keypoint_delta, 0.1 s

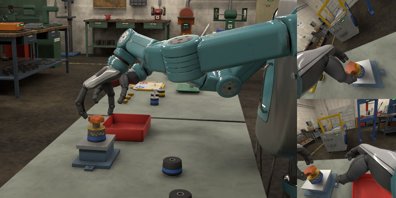R -130 311 1318, -27 61 -75, -94 0 34, 71, tips 15 4 124, 21 90 126, 4 90 125. L -147 314 1164, 0 100 0, 95 0 33, 60, tips 15 -8 125, 21 -82 125, 4 -83 125. Base. Camera 459, 0 23 97, 100 -1 0

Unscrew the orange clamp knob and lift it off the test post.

R500500500t500500500i500500500m500500500 L499513500495500498505500502t500496500i500501500m500502500
